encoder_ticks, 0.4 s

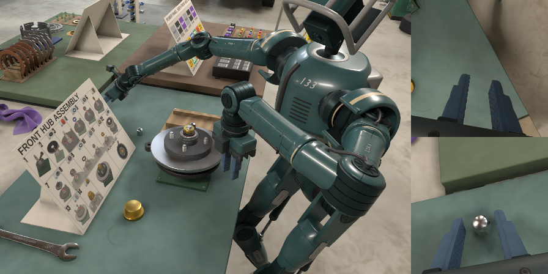R joints 79 53 -117 43 -100 21 43, 623 -625 27, 60 -36 -72, -51 -86 0, 37. L joints 105 48 -88 120 -75 96 -91, 369 169 244, -1 0 -100, -28 96 0, 25. Torso joints 405. Base. Camera 679 826 845, -28 -77 -57, -95 30 6
2950,2653,713,2540,916,2291,2539,37,3238,2599,1043,3417,1196,3142,1015,25,405,0,0,2048

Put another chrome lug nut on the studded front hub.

2939,2647,715,2530,921,2286,2535,37,3238,2599,1043,3416,1196,3142,1015,25,405,0,0,2048
